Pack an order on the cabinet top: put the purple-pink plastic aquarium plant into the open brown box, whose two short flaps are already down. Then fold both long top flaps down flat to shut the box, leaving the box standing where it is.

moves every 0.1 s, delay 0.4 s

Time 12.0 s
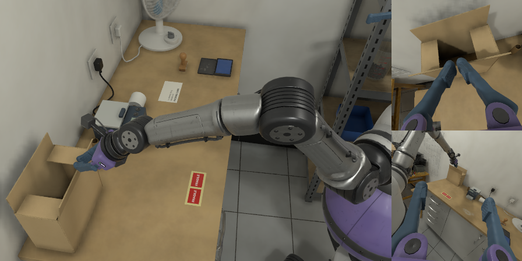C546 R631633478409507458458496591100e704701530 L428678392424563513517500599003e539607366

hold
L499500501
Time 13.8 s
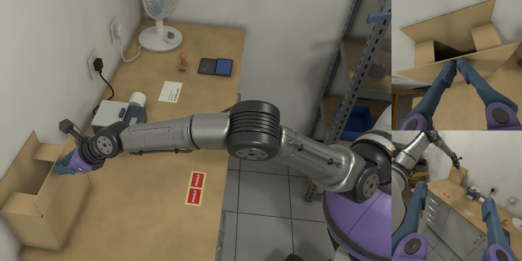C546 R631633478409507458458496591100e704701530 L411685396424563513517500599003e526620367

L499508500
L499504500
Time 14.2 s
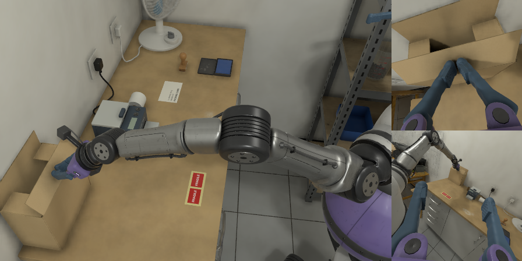C546 R631633478409507458458496591100e704701530 L409690396424563513517500599003e523624368

L478466505501500503500
L469466506501500504500
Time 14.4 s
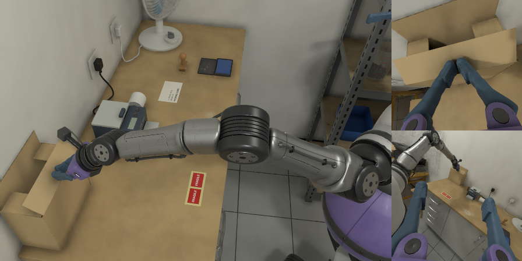C546 R631633478409507458458496591100e704701530 L409691396423563513517500599003e522625369

L464478506500500504500
L464489505500500504500
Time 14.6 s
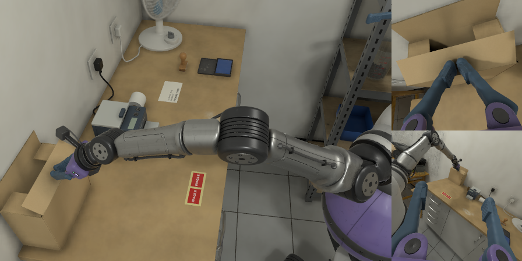C546 R630633478409507458458496591100e704701530 L408689396423563513517500599003e522625368

L472499503
L484508501
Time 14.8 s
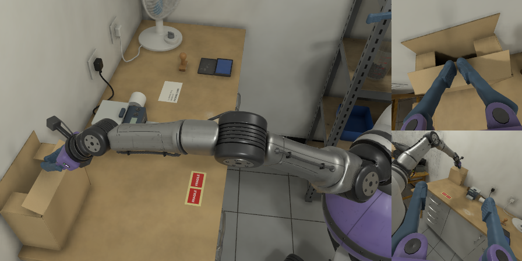C546 R631633478409507458458496591100e704701530 L402681398422561513517500599003e521627368

L494510501
L501506501
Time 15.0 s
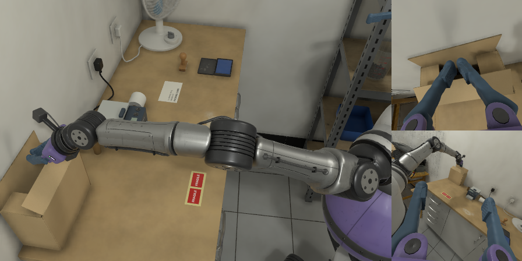C546 R631633478409507458458496591100e704701530 L395677399420559513517500599003e517634370

L506503500
L509501499
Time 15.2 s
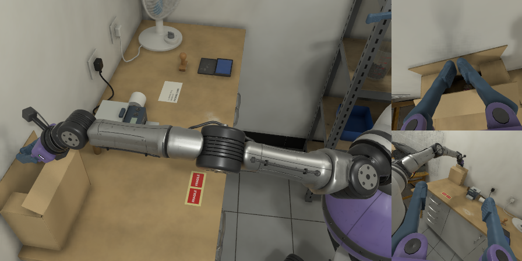C546 R631633478409507458458496591100e704701530 L389678399420558513517500599003e513643375

L512503498
L515505498
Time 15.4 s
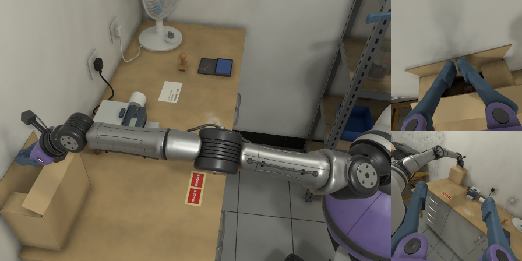C546 R631633478409507458458496591100e704701530 L389680399420558513517500599003e512646376

L516508497
L516510497
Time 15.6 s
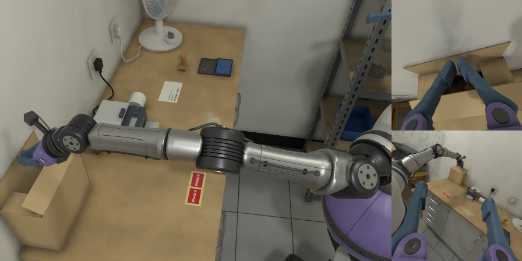C546 R631633478409507458458496591100e704701530 L390680399419558514517500599003e512644375

L514512498
L511512498
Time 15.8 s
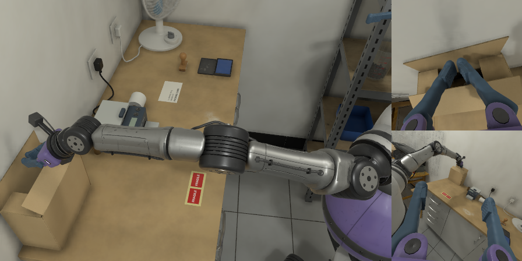C546 R631633478409507458458496591100e704701530 L393681399419557514517500599003e514640372

L508513498
L505512499
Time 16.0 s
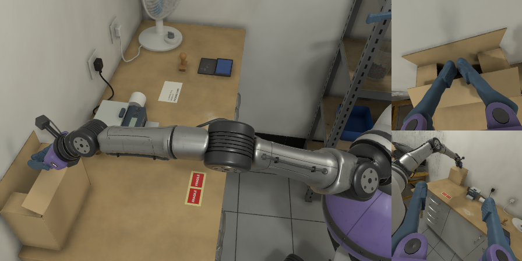C546 R631633478409507458458496591100e704701530 L397683398419557514517500599003e516635370

L503511500
L502509500
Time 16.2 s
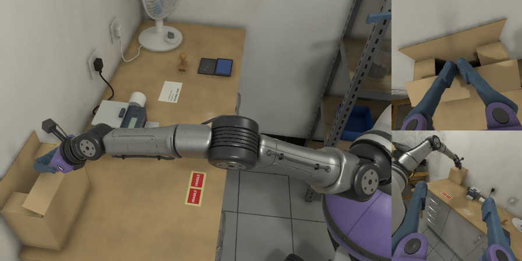C546 R631633478409507458458496591100e704701530 L400685398419557514517500599003e518632370

L501506500
L500505500
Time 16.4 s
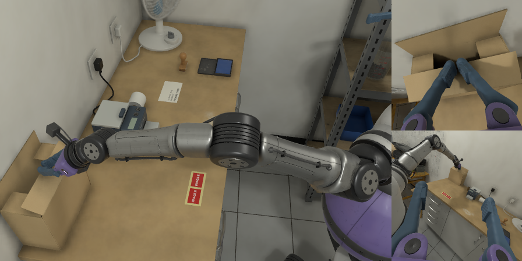C546 R631633478409507458458496591100e704701530 L401688397419557514517500599003e519630370

L500504500
hold
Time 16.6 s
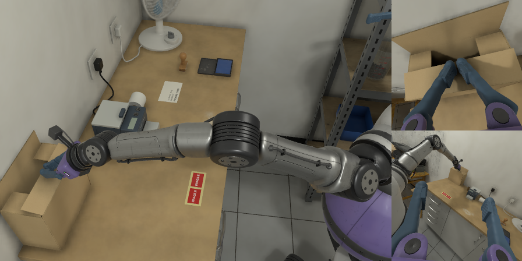C546 R631633478409507458458496591100e704701530 L402690397419557514517500599003e519630371

hold
hold
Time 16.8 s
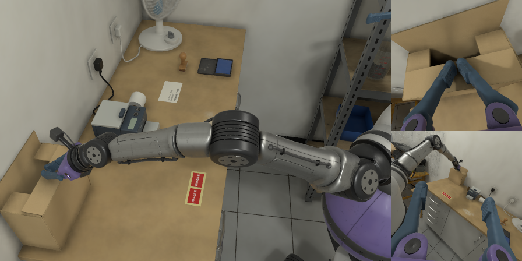C546 R631633478409507458458496591100e704701530 L402691397419557514517500599003e519630371

L503492499
L508481499500500500520
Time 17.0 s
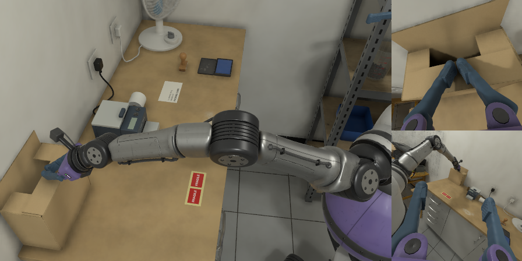C546 R631633478409507458458496591100e704701530 L402692397419557514517500599002e518631371

L518470498
L528467496500500500540e525466491
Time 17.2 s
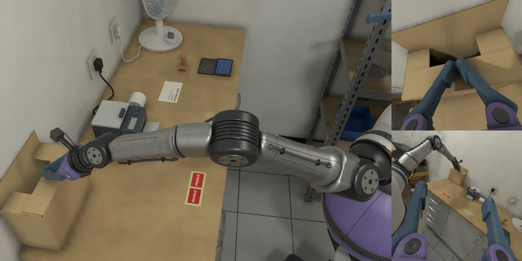C546 R631633478409507458458496591100e704701530 L402692397419557514517500599002e518631371

L535468495500500500537
L538472494500500500534
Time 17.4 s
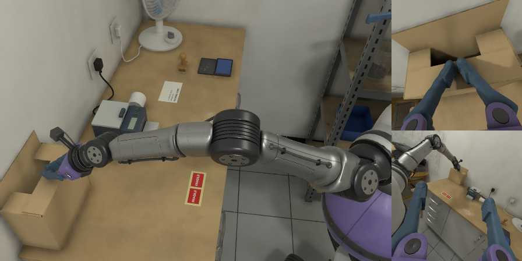C546 R630633478409507458458496591100e704701530 L403690397419558514517500599003e519630371

L537475494
L532478494500499499516e529478485
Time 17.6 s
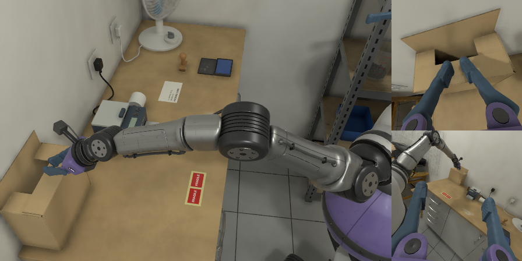C546 R631633478409507458458496591100e704701530 L408683396419557514517500599024e523624370

L523485496e520488480
L513491497500500500500e511495484
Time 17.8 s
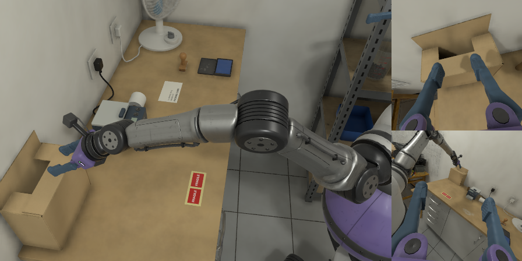C546 R631633478409507458458496591100e704701530 L416676395419557514517500599054e530616368

L506496500
hold
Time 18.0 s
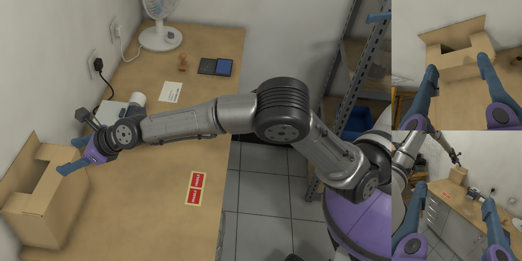C546 R631633478409507458458496591100e704701530 L424671394419557514517500599076e537608368

L500500500
hold
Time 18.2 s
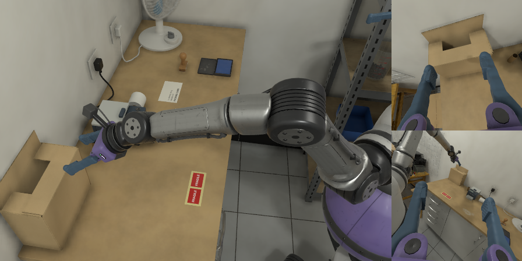C546 R631633478409507458458496591100e704701530 L428668393419557513516500599080e542605364

hold
hold
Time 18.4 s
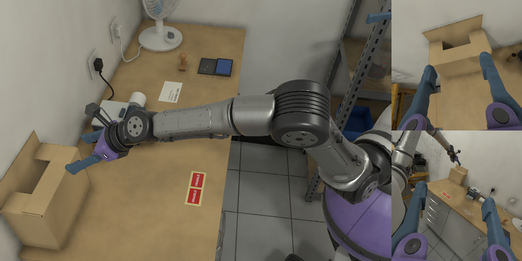C546 R631633478409507458458496591100e704701530 L429667393419557514517500599080e543605362

L492505507e489509498
L482512515500500499500e478518497
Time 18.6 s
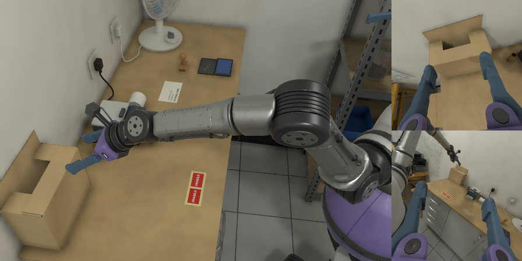C546 R631633478409507458458496591100e704701530 L429667393419557514517500599080e544605362

L472519522e468527500
L466521527e464533508
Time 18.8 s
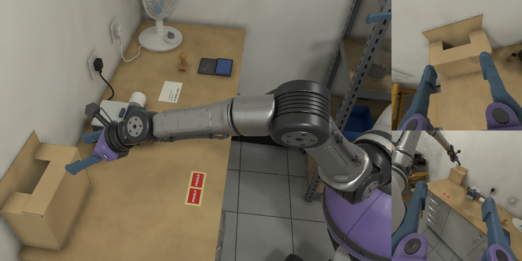C546 R631633478409507458458496591100e704701530 L429667393419557514517500599080e543605362

L465522529500500500500
L464522529
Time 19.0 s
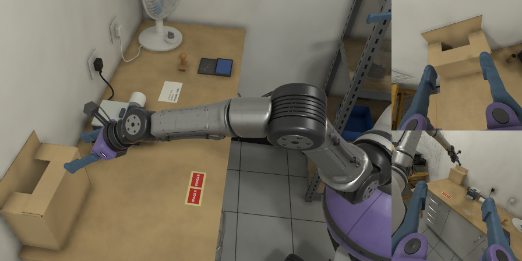C546 R631633478409507458458496591100e704701530 L427669395419557514517500599080e542606361

L464522529
L464523528500501500500
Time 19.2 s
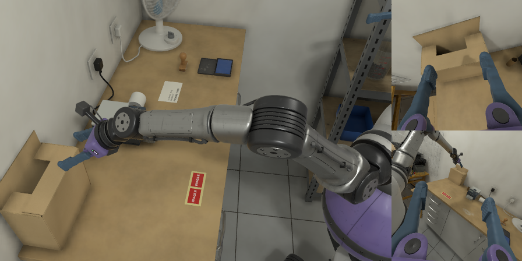C546 R631633478409507458458496591100e704701530 L420673400420558513516500599080e535612361

L469523523
L475523516500500500497
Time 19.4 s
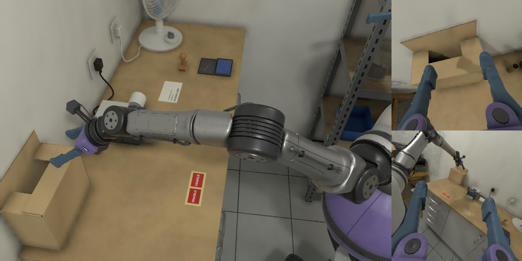C546 R631633478409507458458496591100e704701530 L412678407420558513516500599080e527620365

L481521510
L485520505
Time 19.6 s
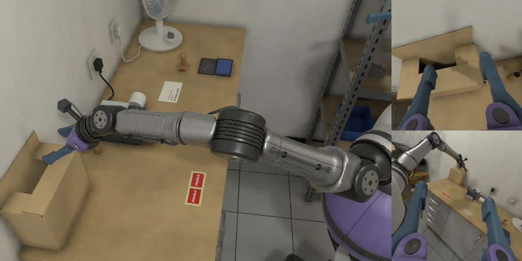C546 R631633478409507459458496591100e704700530 L404683413420559513516500599080e520628371

L488517502e494522515
L491513502e498516515
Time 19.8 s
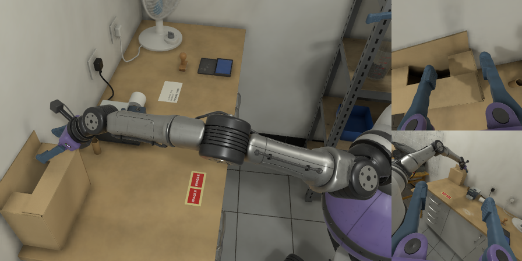C546 R631633478409507459458496591100e704700530 L398688417421559513516500599080e515638377

Le499508510
L499501501
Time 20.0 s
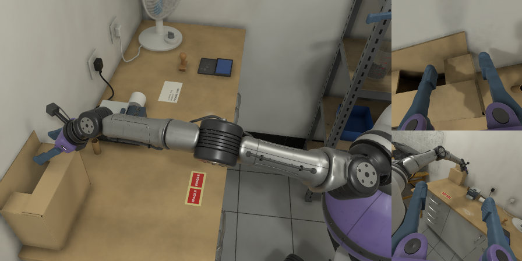C546 R631633478409507459458496591100e704700530 L394692419421559513516500599077e512645382

hold
L500500500500500500478
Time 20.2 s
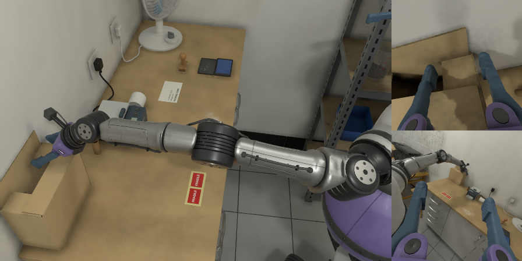C546 R631633478409507458458496591100e704701530 L391696419420559513516500599077e511651385

hold
hold
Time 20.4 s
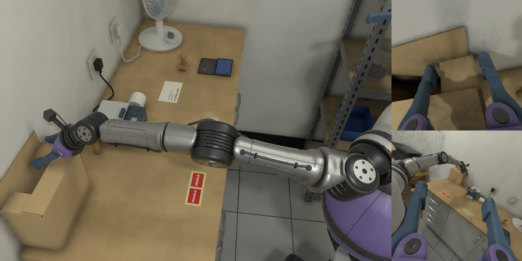C546 R631633478409507458458496591100e704701530 L391697419420559513516500599077e510653387

L500500500
hold
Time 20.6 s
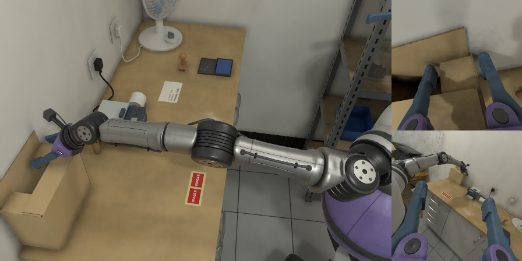C546 R631633478409507458458496591100e704701530 L391697419420559513516500599077e510653388

hold
hold
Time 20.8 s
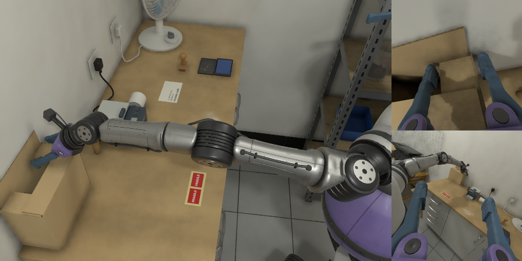C546 R631633478409507458458496591100e704701530 L391697419420559513516500599065e510653388

hold
L505500500
L510500499
L512500498
L512500497
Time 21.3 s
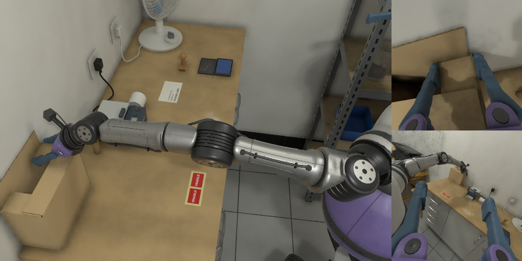C546 R631633478409507458458496591100e704701530 L391697419420559513516500599059e510653388

L511500497
L511500497500500500500
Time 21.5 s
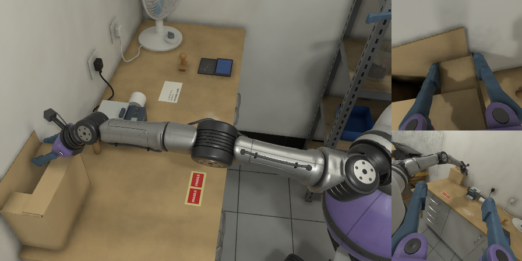C546 R630633478409507458458496591100e704701530 L391697419420559513516500599059e511651387

L511500498
L509500498500500500513
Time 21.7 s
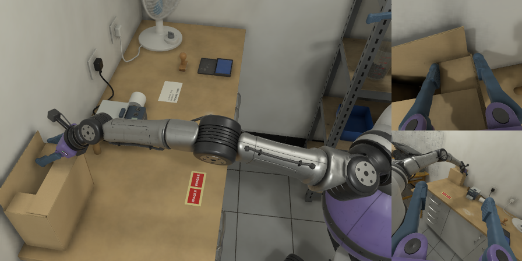C546 R631633478409507458458496591100e704701530 L394697419420559513517500599059e512646385

L505500499
hold
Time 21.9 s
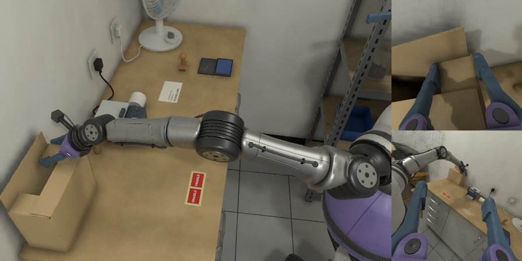C546 R631633478409507458458496591100e704701530 L397697418420559513517500599059e513642384

hold
hold
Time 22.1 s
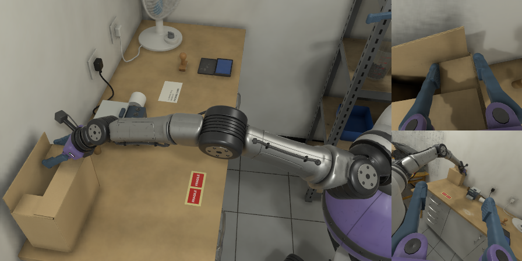C546 R631633478409507458458496591100e704701530 L399697418420559514517500599059e515639384

hold
L504490498
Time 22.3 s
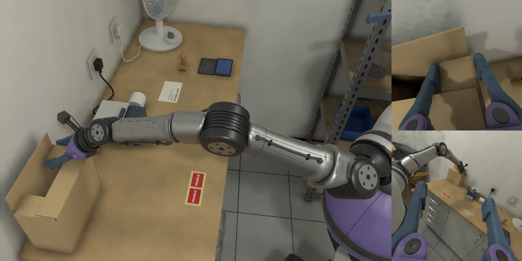C546 R631633478409507458458496591100e704701530 L400697417420559514517500599069e515637384

L507479496500500500477
L504469488
L497466479500500500460
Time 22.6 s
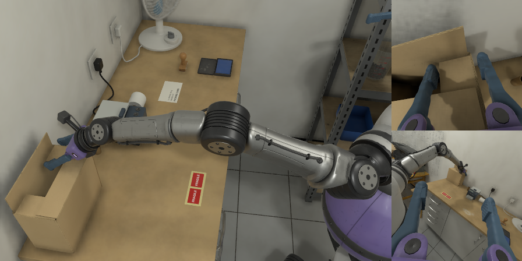C546 R631633478409507458458496591100e704701530 L400697417420559514517500599072e515637385

L489467471500500500460
L482469469500500501466
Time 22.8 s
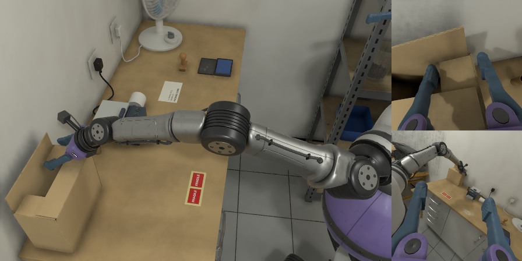C546 R630633478409507458458496591100e704701530 L401695417420559514517500599072e516636384

L475481475
L470494482
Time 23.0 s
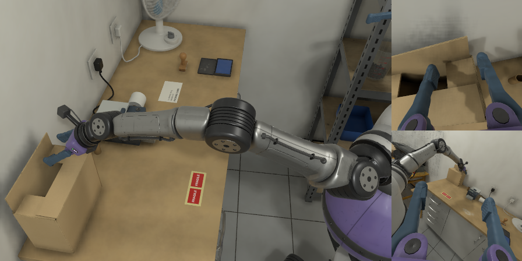C546 R631633478409507458458496591100e704701530 L402688415420558514517500599064e518632381

L476506488
L487512493500500501500
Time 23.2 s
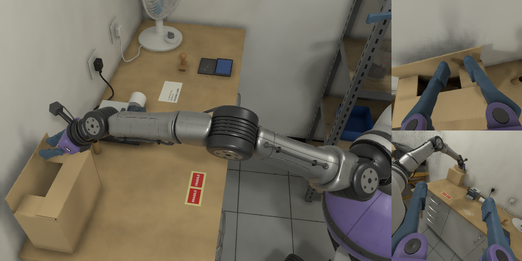C546 R631633478409507458458496591100e704701530 L400681409420558514517500599024e518632374

L496509498
L501506499
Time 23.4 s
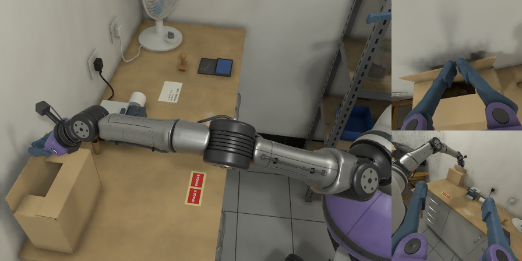C546 R631633478409507458458496591100e704701530 L395676403420558514517500599002e515637372

L505503500
L509502499
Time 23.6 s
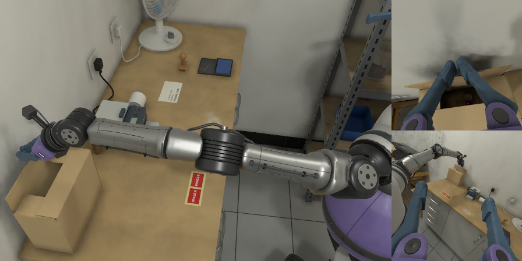C546 R630633478409507458458496591100e704701530 L389677400420558514517500599002e512646375

L513503498
L516505497
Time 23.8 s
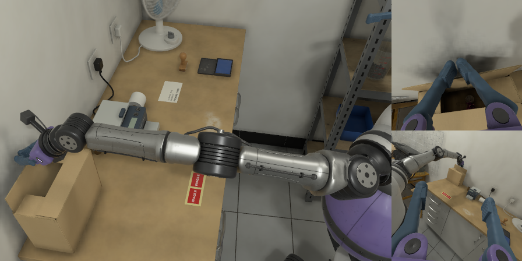C546 R631633478409507458458496591100e704701530 L388679399419558514517500599002e511648376

L516508497
L515511498
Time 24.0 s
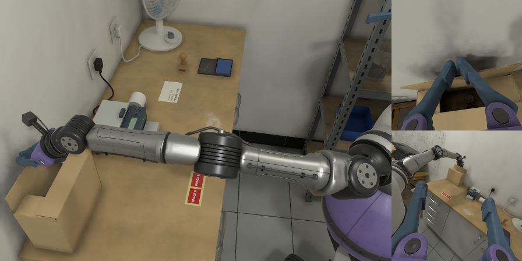C546 R631633478409507458458496591100e704701530 L389680399419557514517500599002e512646374

L514513498
L511513498
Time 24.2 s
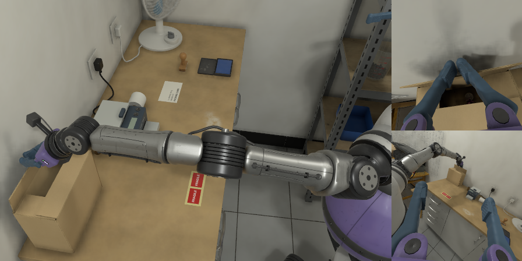C546 R631633478409507458458496591100e704701530 L392681399419557514517500599002e513642371

L508512498
L505512499
